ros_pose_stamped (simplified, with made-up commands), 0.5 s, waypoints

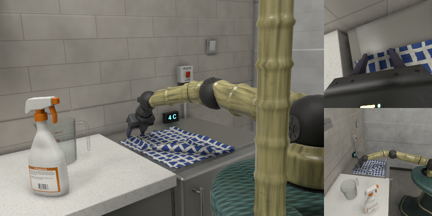R 819 331 29, 60 26 -76, 39 -92 -2, 60. Camera -432 353 401, 97 -11 -21, -13 -99 -5
pose: {position: {x: 0.8186, y: 0.3314, z: 0.0287}, orientation: {x: -0.919, y: -0.182, z: -0.341, w: 0.076}}
gripper: {position: 0.0596}

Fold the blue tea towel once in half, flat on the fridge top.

pose: {position: {x: 0.8182, y: 0.3348, z: 0.0156}, orientation: {x: -0.918, y: -0.182, z: -0.344, w: 0.076}}
gripper: {position: 0.0996}
